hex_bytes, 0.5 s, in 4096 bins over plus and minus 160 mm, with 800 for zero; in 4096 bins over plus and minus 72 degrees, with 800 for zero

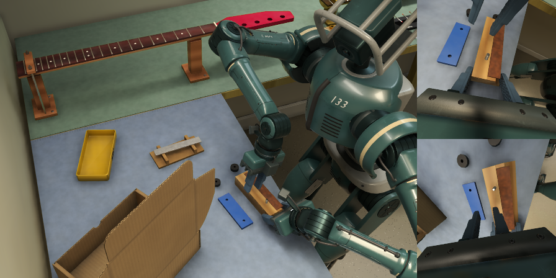R 119 1037 831, -22 97 -14, 82 26 52, 28. L 182 1093 782, -37 66 65, 84 -6 54, 58. Base. Camera 1116, 0 72 70, 100 1 0

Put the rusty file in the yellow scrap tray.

804A5F7479477F37FFBF0800800800800800800818800800800
